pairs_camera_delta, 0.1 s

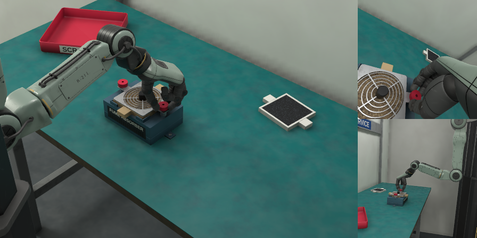R -43 -41 1464, -2 78 63, 91 -25 33, 17, tips 19 39 148, 32 74 150, 8 75 149, -14 49 71. Base. Camera 992, 1 -78 -63

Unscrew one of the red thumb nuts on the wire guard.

position x=+0 y=-1 z=+0 rotation rx=+0.6 ry=-10.2 rz=-8.9 grip=-15 thumb thumb_x=+2 thumb_y=+22 thumb_z=-8 index index_x=-3 index_y=-13 index_z=-4 middle middle_x=-1 middle_y=-10 middle_z=-4 ring ring_x=+0 ring_y=+1 ring_z=-3 | base forward=+0 left=+0 turn_left=+0.0
